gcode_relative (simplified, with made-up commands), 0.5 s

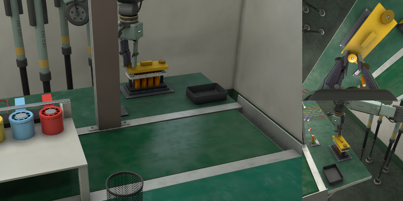R 670 -97 125, 1 0 -100, 97 22 1, 23. Camera 1673 -970 633, -64 63 -45, 70 72 1

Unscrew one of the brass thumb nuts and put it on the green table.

G91 G1 X-1.2 Y0.0 Z0.1 A-0.1 B0.0 C63.6 S14.7
